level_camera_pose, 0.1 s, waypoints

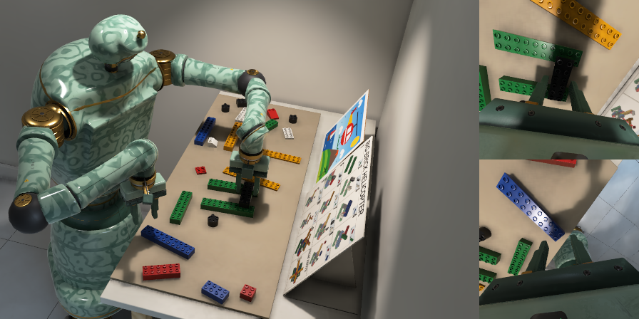R -187 1001 1046, 1 100 -1, -87 0 -50, 43. L 95 1021 1207, 1 100 1, 98 0 -18, 40. Base. Camera 1084, 4 60 80, 100 -7 0
R453750512501600499413500450043 L524755552501600501598500482040 B500500500

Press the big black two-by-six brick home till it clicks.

R453750512501600499414500449043 L524753552500600502598500482040
